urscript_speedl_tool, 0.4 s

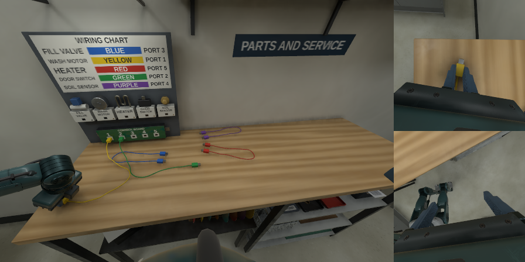R 391 186 127, 0 100 0, 100 0 -7, 110. L -475 469 232, -50 87 4, 10 1 99, 17. Base. Head 4 36. Camera 489, 0 59 81, 100 0 0

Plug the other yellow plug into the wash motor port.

speedl(in_tool([0.000, 0.000, 0.000, 0.00, 0.00, 0.00]), a=5) # right
rq_move(0) # right
speedl(in_tool([0.051, 0.122, -0.107, -0.40, 0.01, 0.69]), a=5) # left
rq_move(255) # left
set_base([0.000, 0.000, 0.000])
set_head([0.00, 0.00])
